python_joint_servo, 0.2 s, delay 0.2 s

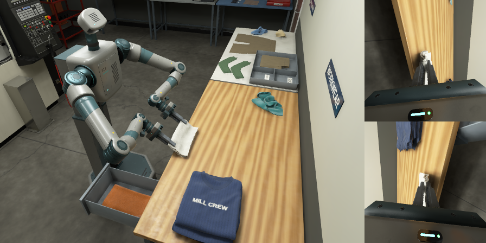R joints 60 32 -109 128 -5 -96 15, 555 -113 883, 82 0 -57, -57 0 -82, 9. L joints 59 32 -108 128 -6 -97 15, 555 112 882, 82 0 -57, 57 0 82, 11. Torso joints 788. Base. Camera 975 -1094 1941, -26 73 -63, 95 32 -2
right.servo_j([1.053, 0.555, -1.901, 2.234, -0.096, -1.679, 0.266])
right.gripper.move(0.009)
left.servo_j([1.038, 0.551, -1.886, 2.232, -0.100, -1.687, 0.260])
left.gripper.move(0.011)
torso.move(0.788)
base.move(0.000, 0.000, 0.000)

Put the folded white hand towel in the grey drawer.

right.servo_j([1.188, 0.579, -1.772, 2.286, 0.294, -1.643, 0.194])
right.gripper.move(0.007)
left.servo_j([1.161, 0.579, -1.742, 2.287, 0.286, -1.657, 0.178])
left.gripper.move(0.005)
